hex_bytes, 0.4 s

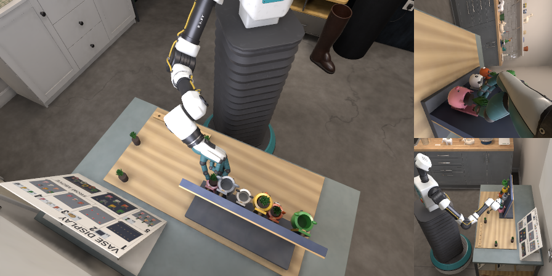R 20 750 291, 1 78 -63, 100 -6 -5, 20, tips 14 26 124, 24 59 126, 6 64 125, -10 43 56, -22 42 51. Base. Camera 914, -1 86 50, 100 1 0

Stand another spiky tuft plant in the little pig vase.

83C7EE8927AE8FD855F1D80F7D98088048178028068047FE800800800800800800800800800
